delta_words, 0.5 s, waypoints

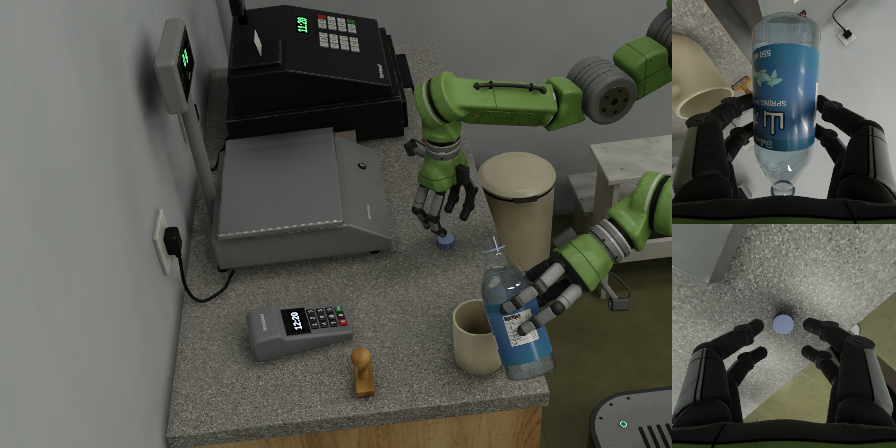R 93 966 1190, 0 100 0, 73 0 68, 43, tips 18 -29 146, 18 29 146, -18 29 146, -18 -29 146. L 155 851 825, -84 44 -31, -2 -61 -80, 61, tips 18 39 146, 18 -37 146, -18 -37 146, -18 38 146. Camera 1031, -7 62 78, 99 11 0

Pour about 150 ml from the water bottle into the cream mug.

R right 0 open 1t500500500i500500500m500500500r500500500 L right 5 down 22 near 27 tipnear 13 ccw 2 tipright 4 close 15t500478495i500534491m500532491r500467491
